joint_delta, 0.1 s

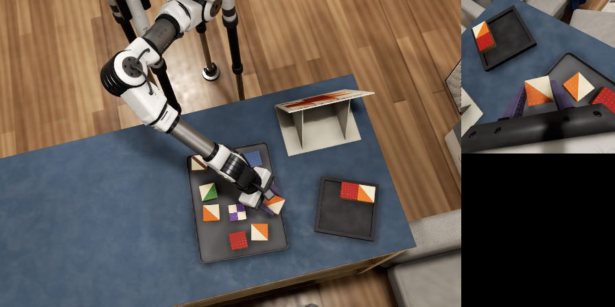R joints 68 113 -125 107 -68 18 -6, 777 -143 71, 48 27 -83, 47 -88 -2, 49. Torso joints 669. Base. Camera 1032 -360 1433, -32 14 -94, 58 81 -7

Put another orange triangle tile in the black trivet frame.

R412577413513416421730489 T499 B500500500
